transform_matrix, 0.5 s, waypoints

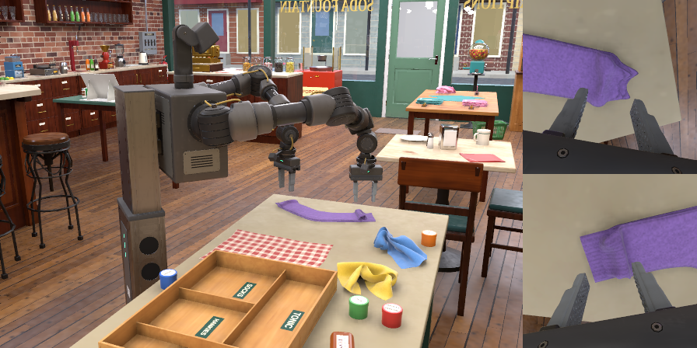R 649 -190 76, 1 0 -100, -90 44 0, 52. L 463 64 76, 0 0 -100, -17 99 0, 52. Base. Camera -427 -1655 657, 40 88 -26, 91 -41 0
right matrix: -0.439 -0.899 0.005 0.649 -0.899 0.439 0.000 -0.190 -0.003 -0.005 -1.000 0.076; gripper: 0.052
left matrix: -0.985 -0.172 -0.003 0.463 -0.172 0.985 0.001 0.064 0.003 0.002 -1.000 0.076; gripper: 0.052
base: 0.000 0.000 0.000

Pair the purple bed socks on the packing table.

right matrix: -0.447 -0.895 0.005 0.649 -0.895 0.447 0.000 -0.189 -0.002 -0.005 -1.000 0.093
left matrix: -0.987 -0.160 -0.006 0.463 -0.160 0.987 0.006 0.064 0.005 0.007 -1.000 0.093
